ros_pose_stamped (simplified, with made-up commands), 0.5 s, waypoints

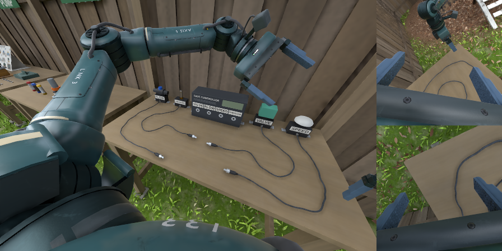R 470 -284 982, 0 0 -100, 0 100 0, 110. L 492 26 1230, -3 -90 -43, -66 34 -67, 110. Base. Head 35 39. Camera 99 49 1344, 63 45 -63, 58 -82 0
right_pose: {position: {x: 0.4697, y: -0.2840, z: 0.9815}, orientation: {x: 0.000, y: -1.000, z: 0.000, w: 0.000}}
right_gripper: {position: 0.1100}
left_pose: {position: {x: 0.4917, y: 0.0261, z: 1.2299}, orientation: {x: 0.291, y: -0.794, z: 0.495, w: 0.200}}
left_gripper: {position: 0.1100}
base: {forward: 0.0000, left: 0.0000, turn_left: 0.000}
head: {pan: 0.614, tilt: 0.683}

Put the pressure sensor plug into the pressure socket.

right_pose: {position: {x: 0.4699, y: -0.2839, z: 0.9819}, orientation: {x: 0.000, y: -1.000, z: 0.000, w: 0.000}}
left_pose: {position: {x: 0.5850, y: 0.0674, z: 1.2699}, orientation: {x: 0.587, y: -0.361, z: 0.621, w: 0.373}}
base: {forward: -0.0002, left: 0.0000, turn_left: 0.000}
